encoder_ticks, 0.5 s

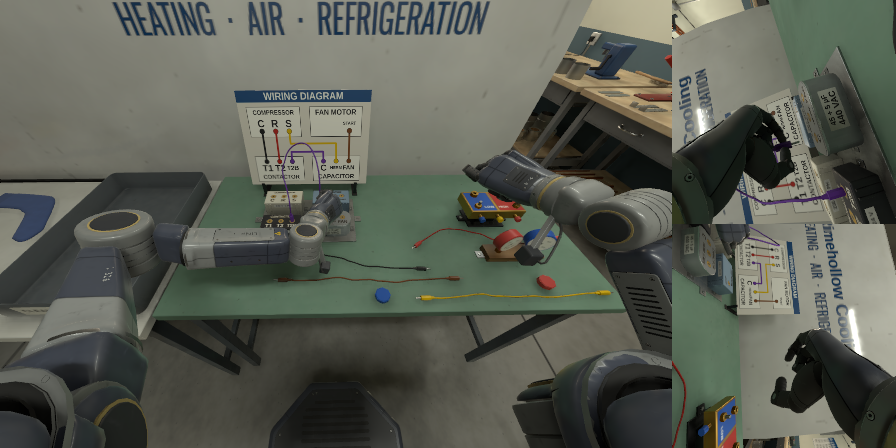R joints 89 65 -64 119 70 -52 -41, 503 -339 258, 72 -28 -64, 58 75 32, 15, tips 17 26 106, 17 68 108, 6 43 74, -10 40 66, -22 39 60. L joints 23 78 -106 99 -1 -65 26, 598 37 112, 79 42 -44, -50 86 -7, 1, tips 18 -34 106, 19 -56 108, 6 -44 64, -10 -42 57, -22 -42 52. Torso joints 530. Base. Camera 112 -3 570, 67 -2 -74, -2 -100 0
3059,2782,1324,3398,2848,1452,1576,15,17,26,106,17,68,108,6,43,74,-10,40,66,-22,39,60,2314,2933,847,3172,2036,1308,2347,1,18,-34,106,19,-56,108,6,-44,64,-10,-42,57,-22,-42,52,530,0,0,2048

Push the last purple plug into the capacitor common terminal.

3059,2782,1324,3399,2848,1451,1576,15,17,25,106,17,68,108,6,43,74,-10,41,65,-21,39,60,2314,2917,827,3144,1999,1325,2356,0,18,-38,104,20,-51,106,6,-44,64,-10,-42,58,-21,-42,52,530,0,0,2048
